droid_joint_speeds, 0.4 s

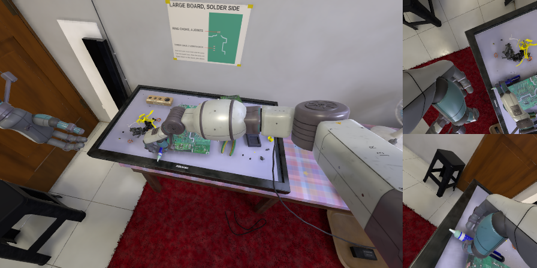R joints 100 16 -98 88 69 -38 -5, 660 210 646, 5 0 -100, 17 99 1, 30, tips 21 33 153, 30 83 155, 6 83 154. L joints 50 89 -30 109 115 -70 103, 564 419 881, 1 -92 -40, 0 -40 92, 41, tips 22 -28 154, 30 -89 154, 6 -89 155. Torso joints 372. Base. Head 0 52. Camera 231 0 1315, 62 0 -78, 0 -100 0

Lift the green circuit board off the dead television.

[0.20, 0.06, 0.09, 0.22, 0.10, -0.18, 0.11, 0.74, 0.000, 0.000, 0.000, 0.000, 0.000, 0.000, 0.000, 0.000, 0.000, 0.00, 0.00, 0.00, 0.00, 0.00, 0.00, 0.00, 0.66, 0.000, 0.000, 0.000, 0.000, 0.000, 0.000, 0.000, 0.000, 0.000, -0.001, 0.000, 0.000, 0.000, 0.00, 0.00]
